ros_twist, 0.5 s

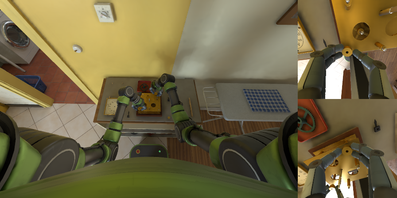R 573 -60 119, -1 -1 -100, -34 -94 1, 23, tips 0 -23 145, 12 17 147, -12 17 146. L 436 75 119, 0 1 -100, -25 -97 -1, 23, tips 0 22 145, 12 -17 146, -12 -19 146. Base. Head 0 63. Camera 97 0 953, 45 0 -89, 0 -100 0

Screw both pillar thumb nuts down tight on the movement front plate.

right_twist: {linear: {x: -0.002, y: 0.000, z: -0.001}, angular: {x: 0.00, y: 0.00, z: 1.92}}
right_gripper: {position: 0.017}
right_thumb: {thumb_x: 0.000, thumb_y: 0.008, thumb_z: 0.002}
right_index: {index_x: 0.000, index_y: -0.008, index_z: 0.000}
right_middle: {middle_x: 0.000, middle_y: -0.006, middle_z: 0.002}
left_twist: {linear: {x: 0.002, y: 0.001, z: 0.000}, angular: {x: 0.01, y: 0.00, z: 1.91}}
left_gripper: {position: 0.016}
left_thumb: {thumb_x: 0.000, thumb_y: -0.009, thumb_z: 0.002}
left_index: {index_x: 0.000, index_y: 0.005, index_z: 0.002}
left_middle: {middle_x: 0.000, middle_y: 0.008, middle_z: 0.002}
cmd_vel: {linear: {x: 0.000, y: 0.000}, angular: {z: 0.000}}
head: {pan: 0.00, tilt: 0.00}
